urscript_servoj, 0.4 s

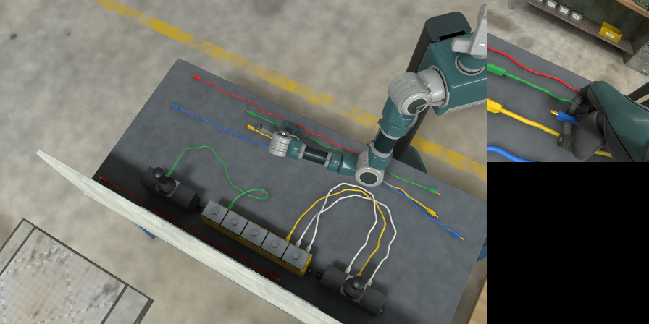R joints 17 14 119 93 -60 -91 106, -141 -510 -3, -18 -19 -96, -68 73 -1, 4, tips 18 33 106, 18 59 108, 6 44 74, -10 40 66, -21 39 60. Torso joints 781. Base. Camera 666 -712 1760, -39 2 -92, 25 96 -9
servoj([0.2963, 0.2451, 2.0817, 1.6273, -1.0522, -1.5930, 1.8566])
rq_move(245)
set_thumb([0.018, 0.033, 0.106])
set_index([0.018, 0.059, 0.108])
set_middle([0.006, 0.044, 0.074])
set_ring([-0.010, 0.040, 0.066])
set_little([-0.021, 0.039, 0.060])
set_torso([0.781])
set_base([0.000, 0.000, 0.0000])

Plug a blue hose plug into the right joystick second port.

servoj([0.2983, 0.2424, 2.0862, 1.6347, -1.0426, -1.5867, 1.8554])
rq_move(254)
set_thumb([0.018, 0.037, 0.105])
set_index([0.019, 0.053, 0.106])
set_middle([0.006, 0.044, 0.072])
set_ring([-0.010, 0.040, 0.064])
set_little([-0.021, 0.040, 0.058])
